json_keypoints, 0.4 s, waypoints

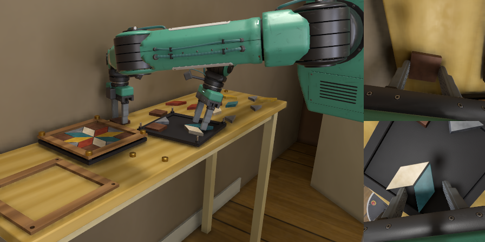R 489 71 892, 15 23 -96, 84 -55 0, 68. L 741 209 880, 1 0 -100, -99 16 -1, 53. Base. Camera -171 976 1280, 60 -73 -33, -76 -64 4
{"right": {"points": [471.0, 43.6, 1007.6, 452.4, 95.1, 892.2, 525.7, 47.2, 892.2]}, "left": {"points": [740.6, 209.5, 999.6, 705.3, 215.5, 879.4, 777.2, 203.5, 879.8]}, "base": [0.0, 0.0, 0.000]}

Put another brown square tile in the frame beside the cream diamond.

{"right": {"points": [471.0, 43.0, 1011.7, 452.5, 94.5, 896.3, 525.8, 46.6, 896.4]}, "left": {"points": [740.6, 209.2, 1004.3, 710.1, 214.2, 884.1, 772.3, 203.9, 884.4]}, "base": [0.0, -0.1, 0.000]}
